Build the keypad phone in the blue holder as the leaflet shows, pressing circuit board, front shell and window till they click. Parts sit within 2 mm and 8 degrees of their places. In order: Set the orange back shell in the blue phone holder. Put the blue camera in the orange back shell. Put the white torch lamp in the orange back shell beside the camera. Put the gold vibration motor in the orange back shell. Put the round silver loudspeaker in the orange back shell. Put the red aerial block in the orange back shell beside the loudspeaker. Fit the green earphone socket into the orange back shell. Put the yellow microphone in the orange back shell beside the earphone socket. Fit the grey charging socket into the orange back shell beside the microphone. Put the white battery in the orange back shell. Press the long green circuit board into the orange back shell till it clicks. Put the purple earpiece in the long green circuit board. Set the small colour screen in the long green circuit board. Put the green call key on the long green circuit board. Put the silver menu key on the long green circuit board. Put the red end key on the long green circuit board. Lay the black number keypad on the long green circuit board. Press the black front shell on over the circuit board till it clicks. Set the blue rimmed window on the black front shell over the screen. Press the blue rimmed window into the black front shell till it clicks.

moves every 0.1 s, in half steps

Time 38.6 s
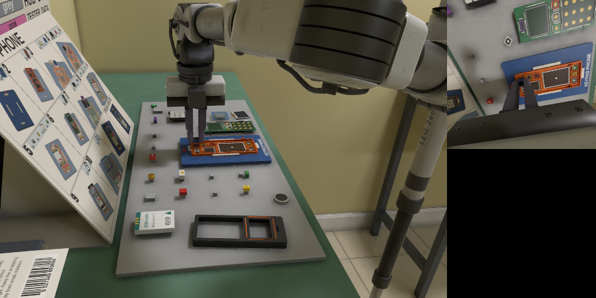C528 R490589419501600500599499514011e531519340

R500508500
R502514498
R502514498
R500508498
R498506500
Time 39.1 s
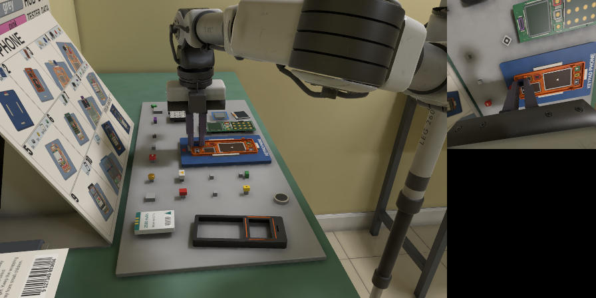C528 R490591419501600500599499514011e531520340

hold
R500504500
hold
hold
R500502500500500500503
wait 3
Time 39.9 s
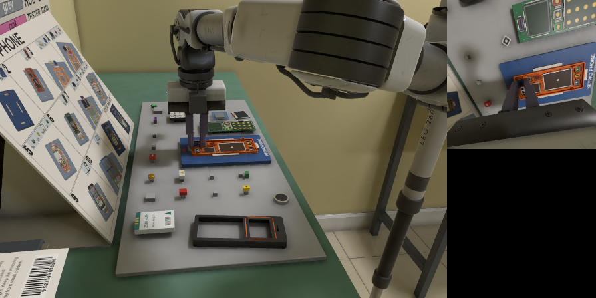C528 R490592419501600500599499514014e531520340

hold
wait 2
R498496498
R498486496
R497472486
R495466472
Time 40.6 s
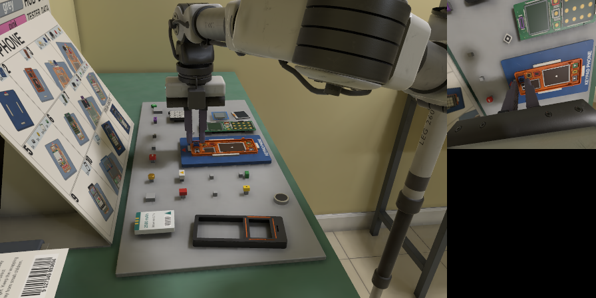C528 R490588417501600500599499514014e532519339

R492468453
R488478433500502500507
R486494415
R485510409
R487522421498500502500
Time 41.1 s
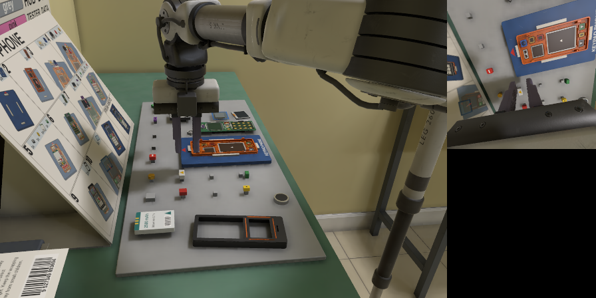C528 R487586399501600500599499513021e541519330

R488524439
R494518462
R496512478500500500500
hold
hold
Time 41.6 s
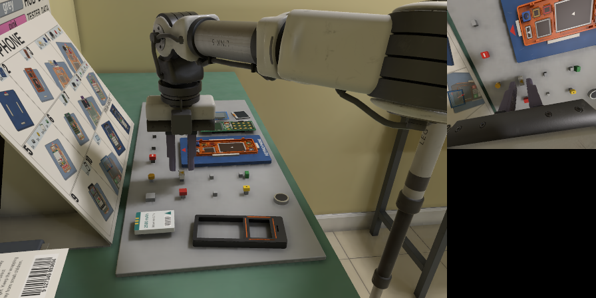C528 R485589392500600500599500513021e546521325

R500500500
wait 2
R500508500500500498500
R500516500
R498516500
R498510500
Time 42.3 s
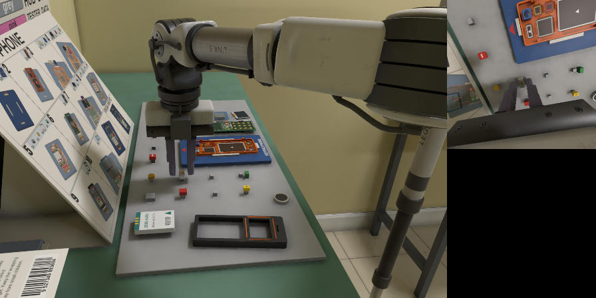C528 R485592391501600500599499513021e545522325

R500506500
hold
R500502500
hold
R500500500500498500487
R500500500
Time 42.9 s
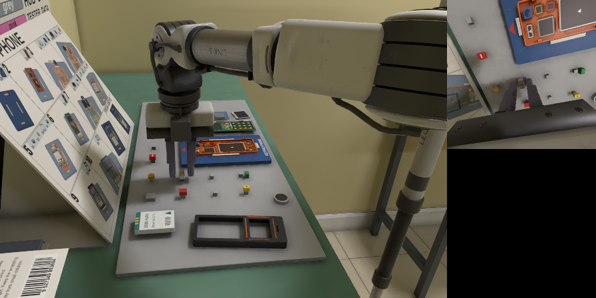C528 R485592392501600500599499514021e545523325

hold
hold
hold
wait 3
R500492500
R500484504
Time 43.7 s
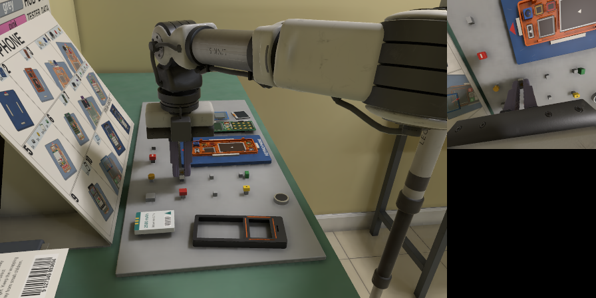C528 R485592392501600500599499514009e545522325

R504474518
R510470537
R516476565
R522490584
R522504584
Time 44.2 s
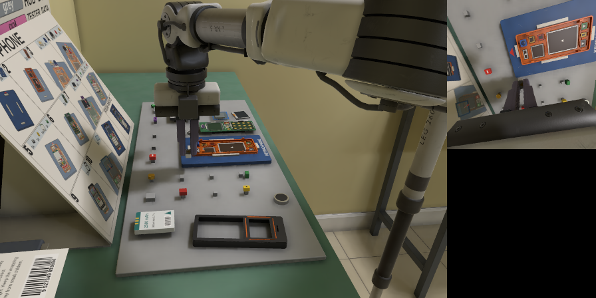C528 R488587403501600500599499514009e540519331

R517512571
R510514547
R507510527
hold
R502500504
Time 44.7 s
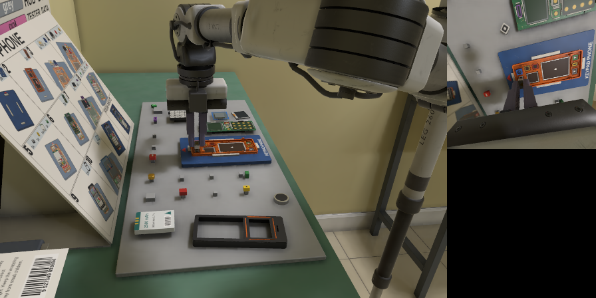C528 R491589414501600499599499514009e534519337

hold
hold
hold
R500506500
R502512502
R502514502
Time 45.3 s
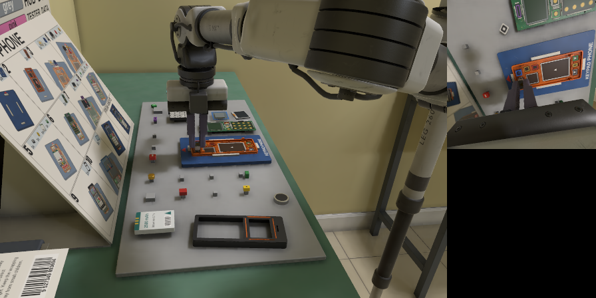C528 R491590414501600500599499514009e534519337

R500510500
hold
R500506498
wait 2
R498502498500500498500
R498500498
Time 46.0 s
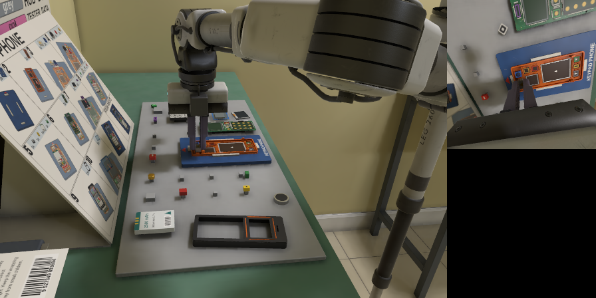C528 R491591415501600500599499514009e534520337

hold
R500502500
hold
R500504500
hold
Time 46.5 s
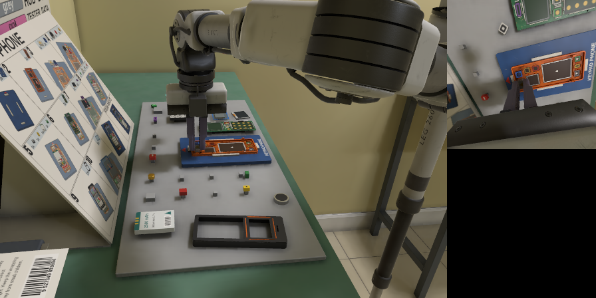C528 R491591414502600500599499514009e533520337

hold
hold
R500500500500500500503
hold
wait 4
R500492500
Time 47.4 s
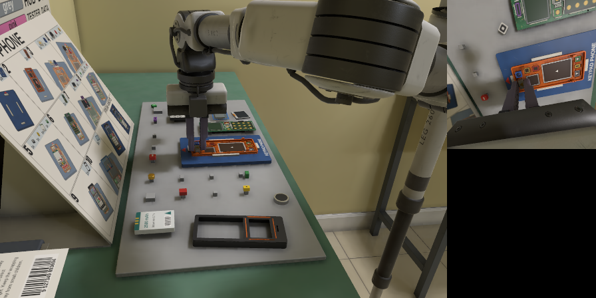C528 R491592414501600500599499514012e533520337

R500484498500498500500
R493474491500488500500
R486468481500474500500
R477470468500454502500
R468478457500438502511
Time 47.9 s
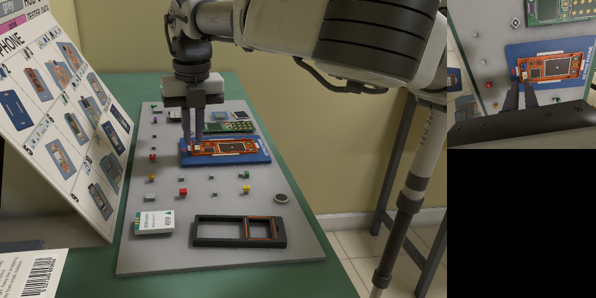C528 R488585411501600500595499531012e536517336

R461488445500424500500e516516476
R454496438502414500500e512524477
R451510432500410500500
R454516434500412502500
R461522445500426502500
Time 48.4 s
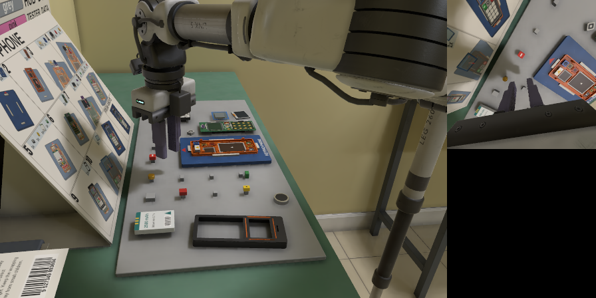C528 R478586396501600500550499586023e540518331

R470524459500444502500
R482520476498466500500
R491514487498482500500
R496506496500492500500
hold
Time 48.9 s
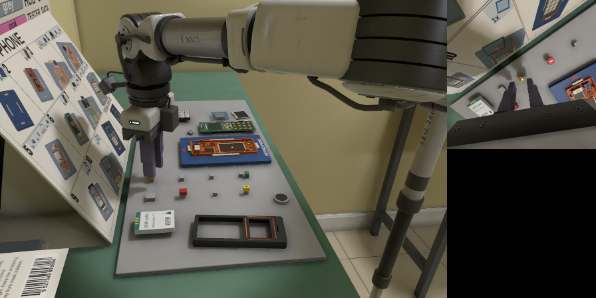C528 R473590389500600500523500597023e540519330

hold
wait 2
R500508500
R502516500500502498500
R502516500
R500510500
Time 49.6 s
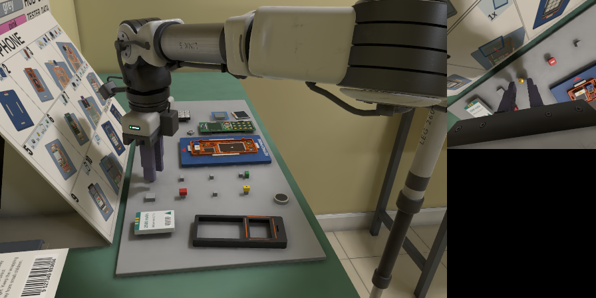C528 R473592389501600500523500597023e540520330

R500506500
hold
R500502500
R500500500500500500486
hold
hold
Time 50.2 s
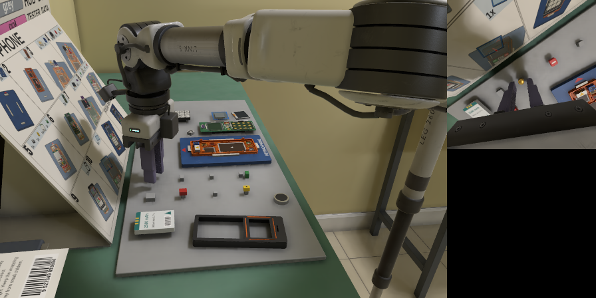C528 R473593389501600500523500597023e539521330

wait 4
R500500500500500500497
hold
hold
R500492500
R500484502
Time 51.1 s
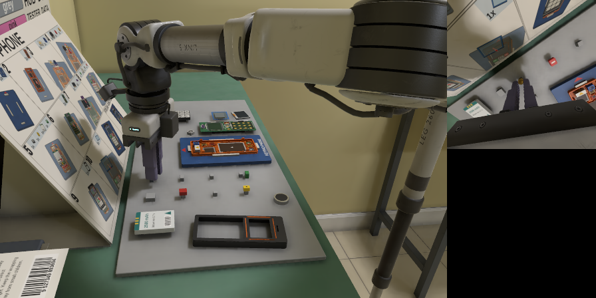C528 R473592389501600500523500597010e539520330

R507474511
R516470523
R530472541
R541480556
R551490572e487504511
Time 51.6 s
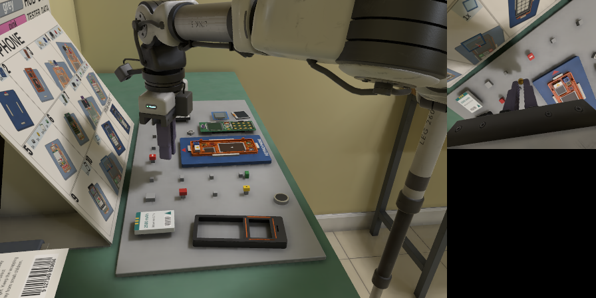C528 R480586399501600500523500597010e540516332

R558498579500498500500e477524512
R560506583
R560510579
R548514566
R537516549
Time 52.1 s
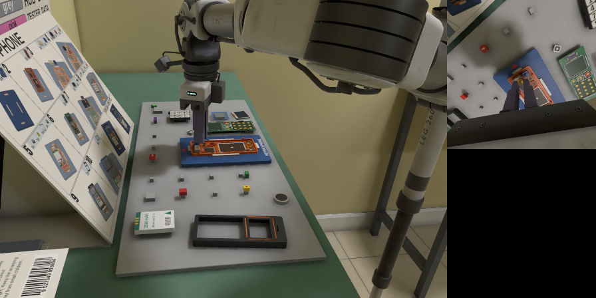C528 R493588417500600500523500597010e534518337

R521512530
R512508517
R505504508
hold
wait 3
R500506500
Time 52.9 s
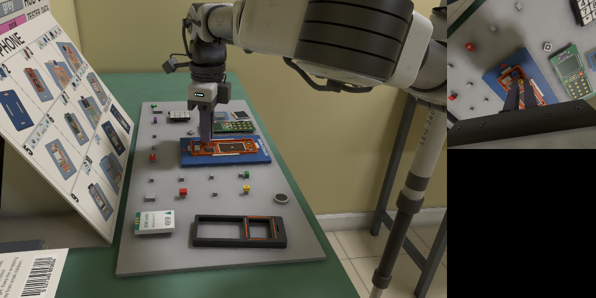C528 R496589421501600500523500597010e532518339

R502512500
R502514500
R500510500
hold
R500506500
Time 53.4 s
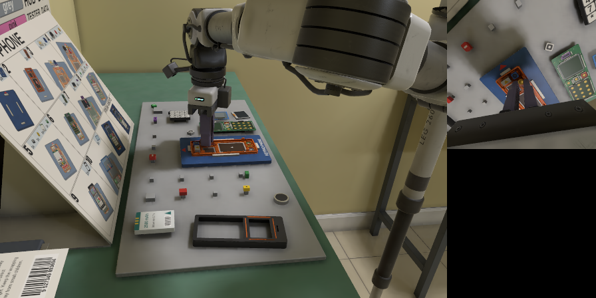C528 R496591421501600500523500597010e532519339

hold
hold
R500502500500500500504
hold
hold
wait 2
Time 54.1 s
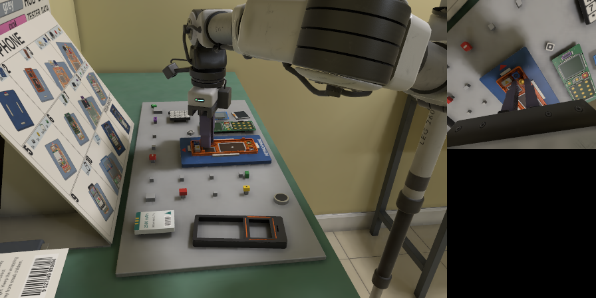C528 R496592421501600500522500597014e532519339

hold
R500502500
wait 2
R500494500
R502486498
R509474489
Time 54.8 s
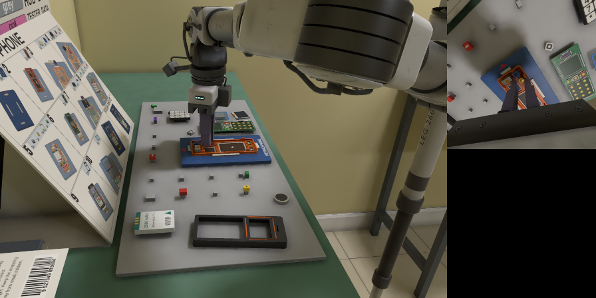C528 R496590420501600500522500597014e532519339

R520466476500498500500
R536470456500494498500
R548478439500492500526
R561488422500492500500
R568496413500490500500
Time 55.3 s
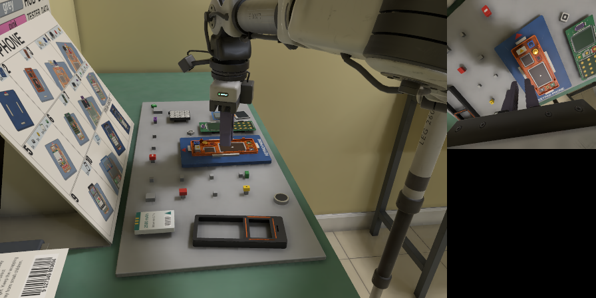C528 R507584406500600500517500598014e545515328

R572500409500490498500
R574502409500490498500
R574508409500490500500
R572518413500490500500e624522448
R560526428500492498500e603526462
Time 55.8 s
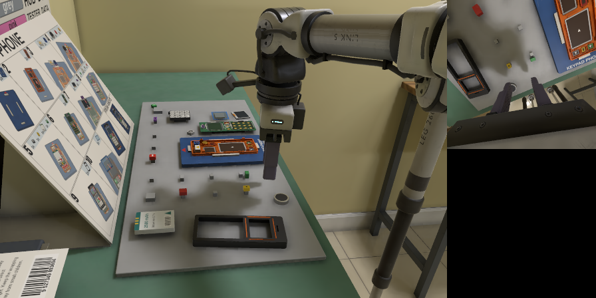C528 R525586384500600501508499600040e575517312

R543528446498492498500e576524475
R525522466e547512486
R514514481
R505506493500500500500
R502502498
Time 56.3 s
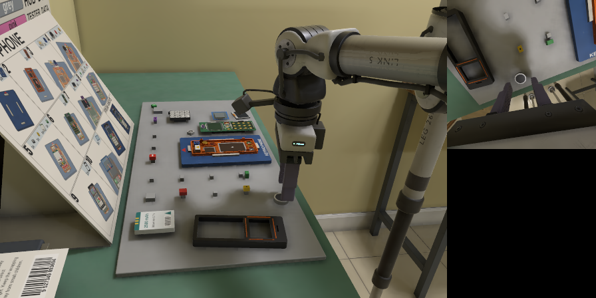C528 R530590378500600500506500600040e587520308

hold
hold
hold
R500506500
R500510498
R498514498502500498500
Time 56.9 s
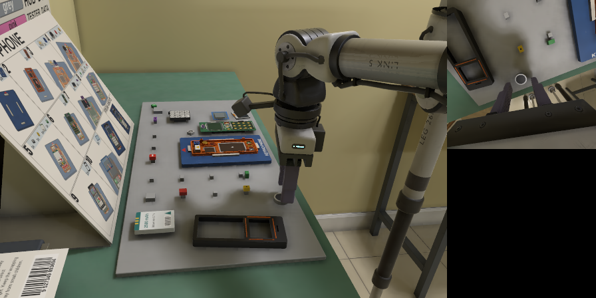C528 R530591377500600500506500600040e587521308

R498514498
R500514500
R502510500
R500506500
hold
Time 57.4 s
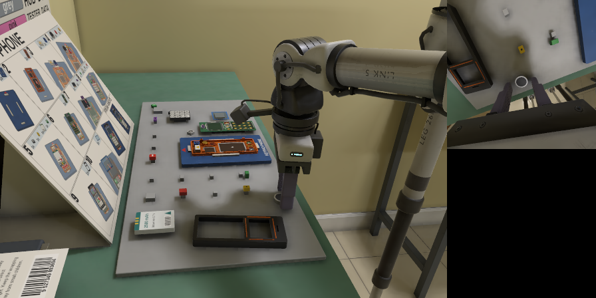C528 R530594377501600501506499600040e586522308

hold
R500500500500500500482
hold
hold
hold
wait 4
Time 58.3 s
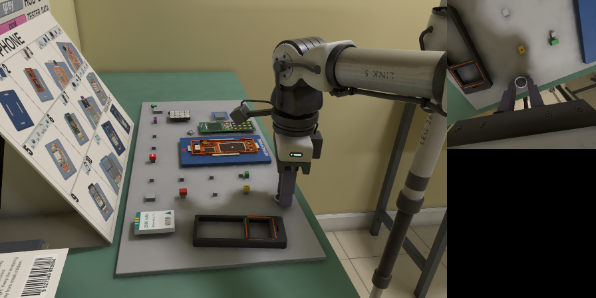C528 R530594377501600501506499600025e586522308

R500492500500500500497
R498484502
R493470511
R482464524
R468464539
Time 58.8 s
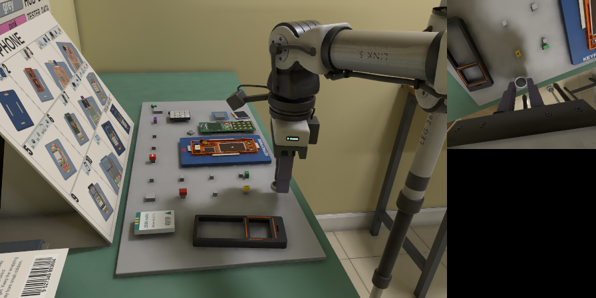C528 R528588380501600501506499600024e584519309

R455474554
R444486568
R437494576
R433498581
R433500581e393500558
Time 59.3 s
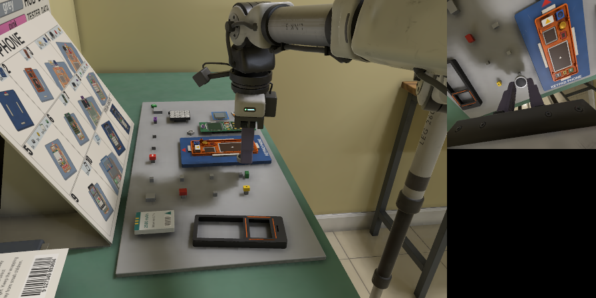C528 R513585398502600501506499600024e559515319

R433504581e393534556
R435508578500500502500e401540558
R446514565e423528555
R460516548e448510545
R477512530e470508527
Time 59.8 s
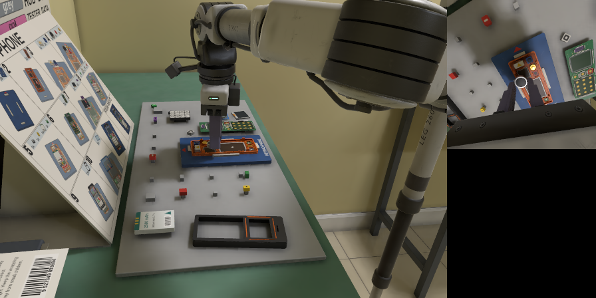C528 R500588414501600500506500600024e538521332

R486506517
hold
hold
hold
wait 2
R500508500
